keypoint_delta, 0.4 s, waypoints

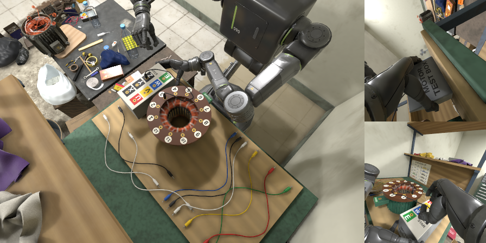R -128 585 545, 34 75 -57, -27 -50 -82, 15, tips 17 26 106, 17 67 107, 6 44 74, -10 40 66, -22 39 59. L -103 767 525, -70 26 -67, 69 -2 -72, 96, tips 16 22 118, 21 -116 117, 4 -113 119, -12 -115 117, -29 -117 92. Base. Camera 832, -2 93 37, 100 2 0

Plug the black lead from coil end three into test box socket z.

R501499500502503503499499496t500500500i500500500m500500500r500500499l500500500 L514500508498500501499499502t500504497i499497497m500497497r500497498l499499499 B500500500
